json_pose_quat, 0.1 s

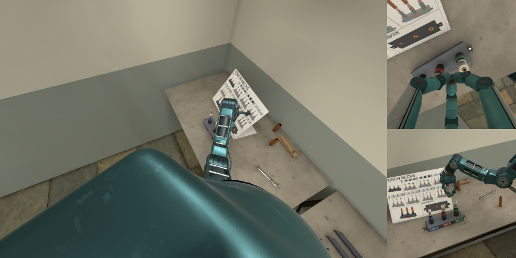R 517 271 187, 0 0 -100, -97 -24 0, 3, tips 0 -10 152, 10 6 152, -8 5 152. Base. Camera 74 53 867, 34 40 -85, 76 -65 0
{"arm": {"position": [0.517, 0.271, 0.187], "rotation": [0.002, 0.786, -0.618, 0.000], "gripper": 0.003, "thumb": [0.000, -0.010, 0.152], "index": [0.010, 0.006, 0.152], "middle": [-0.008, 0.005, 0.152]}, "base": [0.000, 0.000, 0.000]}

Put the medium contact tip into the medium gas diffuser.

{"arm": {"position": [0.518, 0.314, 0.184], "rotation": [-0.001, 0.826, -0.563, 0.000], "gripper": 0.000, "thumb": [0.000, -0.002, 0.148], "index": [0.000, -0.001, 0.145], "middle": [0.003, -0.002, 0.145]}}
